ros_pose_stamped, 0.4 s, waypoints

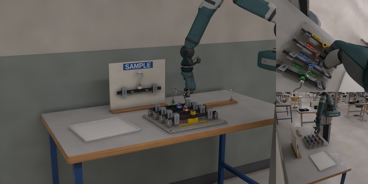R 345 -386 156, -8 -60 -80, 10 79 -60, 0, tips 15 37 124, 21 50 125, 4 52 125. Base. Camera 1334 1128 593, -41 -88 -23, -91 42 -1
pose: {position: {x: 0.3452, y: -0.3860, z: 0.1556}, orientation: {x: -0.058, y: -0.947, z: 0.316, w: 0.021}}
gripper: {position: 0.0000}
thumb: {thumb_x: 0.0152, thumb_y: 0.0372, thumb_z: 0.1242}
index: {index_x: 0.0210, index_y: 0.0502, index_z: 0.1253}
middle: {middle_x: 0.0043, middle_y: 0.0522, middle_z: 0.1252}
base: {forward: 0.0000, left: 0.0000, turn_left: 0.000}

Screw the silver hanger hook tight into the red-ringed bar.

pose: {position: {x: 0.3407, y: -0.3811, z: 0.1546}, orientation: {x: -0.469, y: -0.824, z: 0.275, w: 0.158}}
thumb: {thumb_x: 0.0172, thumb_y: 0.0562, thumb_z: 0.1162}
index: {index_x: 0.0200, index_y: 0.0382, index_z: 0.1193}
middle: {middle_x: 0.0043, middle_y: 0.0472, middle_z: 0.1221}
base: {forward: -0.0003, left: 0.0000, turn_left: 0.000}
